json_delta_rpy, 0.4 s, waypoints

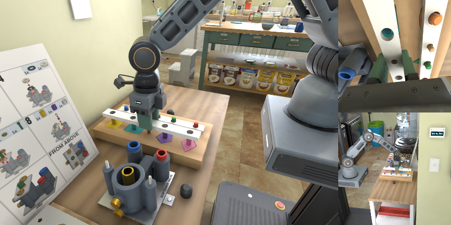R 503 202 81, 0 0 -100, -1 -100 0, 30. Base. Camera 302 573 380, 30 -79 -54, -93 -36 2

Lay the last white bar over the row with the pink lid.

{"arm": {"position": {"x": -0.8, "y": 0.1, "z": -9.6}, "grip": 0.00}, "base": {"forward": 0.2, "left": 0.0, "turn_left": 0.0}}
